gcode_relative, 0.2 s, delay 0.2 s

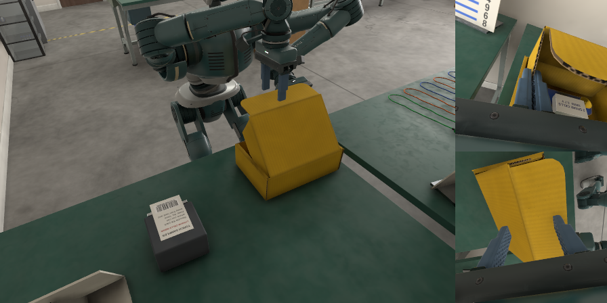R 484 -77 1054, 2 0 -100, -100 3 -2, 62. L 485 69 944, 96 0 -29, 2 -100 7, 2. Base. Camera 1053 -516 1441, -69 35 -64, 49 87 -5

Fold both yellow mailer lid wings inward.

T1 G91 G1 X-2.8 Y1.1 Z-17.6 A-0.1 B0.3 C0.1 S62.4
T2 G91 G1 X-2.0 Y-0.4 Z1.1 A0.1 B0.4 C-0.2 S16.4
